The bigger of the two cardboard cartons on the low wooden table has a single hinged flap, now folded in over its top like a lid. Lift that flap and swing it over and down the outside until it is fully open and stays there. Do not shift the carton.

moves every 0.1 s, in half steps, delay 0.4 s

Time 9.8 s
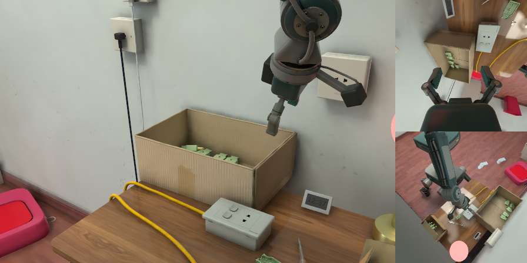C524 R529558395498591541444533424070

hold
hold
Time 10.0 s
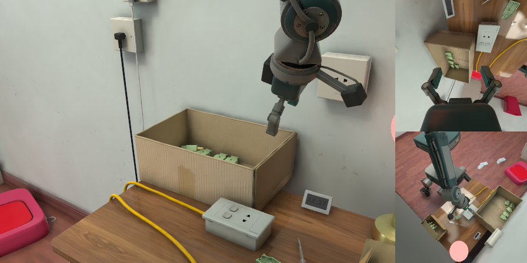C524 R529558395498591540444533424070

hold
hold
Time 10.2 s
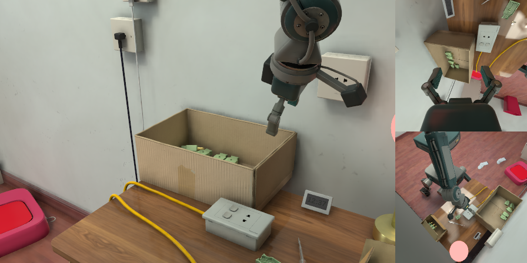C524 R529559395498591540444533424070

done
